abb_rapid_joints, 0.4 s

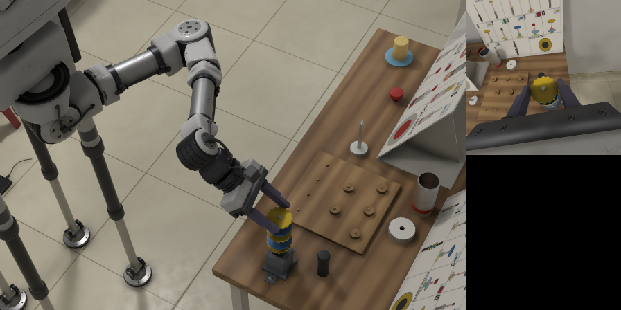R joints -75 89 80 130 129 81 -70, 759 112 203, 72 19 -67, 26 -97 0, 53. Torso joints 613. Camera 1260 -591 1528, -40 46 -79, 80 60 -5
MoveAbsJ [-75.2,89.3,79.5,129.7,128.9,81.2,-69.8], vmax, fine, tool0;
g_MoveTo 52.9;
Set_torso [613.2];

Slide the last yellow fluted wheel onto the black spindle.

MoveAbsJ [-75.4,88.7,80.6,129.9,130.0,80.8,-70.0], vmax, fine, tool0;
g_MoveTo 65.9;
